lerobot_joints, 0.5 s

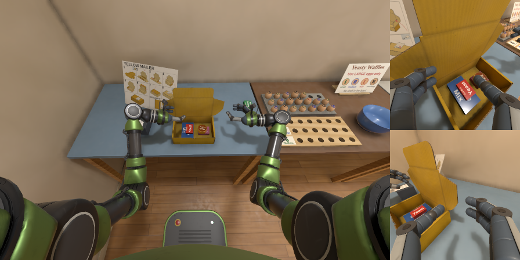R joints 22 17 91 83 -108 25, 644 -207 1004, 72 64 -26, 67 -74 0, 39, tips 0 -28 145, 12 28 147, -12 27 146. L joints 6 14 104 69 -100 50, 631 95 997, 66 -53 -54, -61 -79 3, 69, tips 0 44 145, 12 -42 146, -12 -42 146. Torso joints 597. Base. Camera 106 -1 1592, 57 0 -82, 0 -100 0
{"right_j1.pos": 22.2, "right_j2.pos": 17.2, "right_j3.pos": 90.9, "right_j4.pos": 83.4, "right_j5.pos": -107.6, "right_j6.pos": 25.0, "right_grip.pos": 31, "right_thumb_x.pos": 0.0, "right_thumb_y.pos": -28.2, "right_thumb_z.pos": 144.7, "right_index_x.pos": 11.5, "right_index_y.pos": 27.9, "right_index_z.pos": 146.9, "right_middle_x.pos": -11.5, "right_middle_y.pos": 27.5, "right_middle_z.pos": 146.2, "left_j1.pos": 6.1, "left_j2.pos": 14.3, "left_j3.pos": 104.4, "left_j4.pos": 69.0, "left_j5.pos": -100.4, "left_j6.pos": 50.3, "left_grip.pos": 55, "left_thumb_x.pos": 0.0, "left_thumb_y.pos": 43.7, "left_thumb_z.pos": 145.4, "left_index_x.pos": 11.5, "left_index_y.pos": -42.2, "left_index_z.pos": 146.2, "left_middle_x.pos": -11.5, "left_middle_y.pos": -42.3, "left_middle_z.pos": 146.4, "t1.pos": 597.5, "forward.pos": 0.0, "left.pos": 0.0, "turn_left.pos": 0.0}

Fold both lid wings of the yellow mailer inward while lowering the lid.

{"right_j1.pos": 22.2, "right_j2.pos": 17.2, "right_j3.pos": 90.9, "right_j4.pos": 83.3, "right_j5.pos": -107.6, "right_j6.pos": 25.1, "right_grip.pos": 32, "right_thumb_x.pos": 0.0, "right_thumb_y.pos": -29.0, "right_thumb_z.pos": 144.9, "right_index_x.pos": 11.5, "right_index_y.pos": 28.1, "right_index_z.pos": 146.1, "right_middle_x.pos": -11.5, "right_middle_y.pos": 28.6, "right_middle_z.pos": 146.4, "left_j1.pos": 22.6, "left_j2.pos": 17.4, "left_j3.pos": 90.8, "left_j4.pos": 83.5, "left_j5.pos": -108.1, "left_j6.pos": 25.4, "left_grip.pos": 55, "left_thumb_x.pos": 0.0, "left_thumb_y.pos": 43.7, "left_thumb_z.pos": 145.3, "left_index_x.pos": 11.5, "left_index_y.pos": -42.6, "left_index_z.pos": 146.2, "left_middle_x.pos": -11.5, "left_middle_y.pos": -42.7, "left_middle_z.pos": 146.4, "t1.pos": 597.5, "forward.pos": 0.0, "left.pos": -0.2, "turn_left.pos": 0.0}
